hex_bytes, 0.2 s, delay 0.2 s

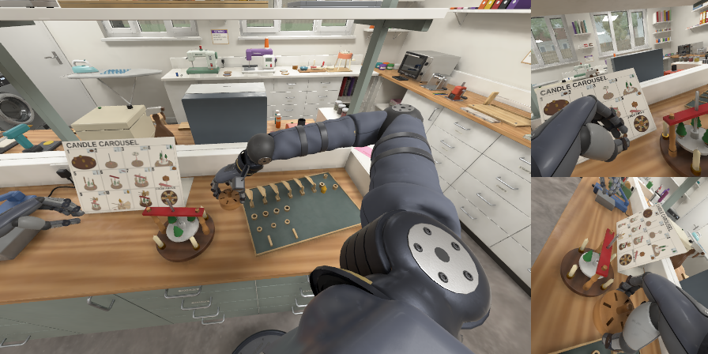R -111 437 375, 1 100 0, -95 1 31, 64, tips 15 9 124, 24 89 125, 7 88 125, -10 42 56, -22 42 51. L -534 425 292, 53 78 34, 0 40 -92, 5, tips 15 -37 125, 21 -57 126, 4 -57 126, -12 -57 122, -28 -60 109. Base. Head -41 43. Camera 637, 0 68 73, 100 0 0

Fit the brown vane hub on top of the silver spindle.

8E0A147167F48097E47BF800800800800800800800800800800800800800800800800800800800800800F1F800800800800800800800800800800800800800800800800800800800800
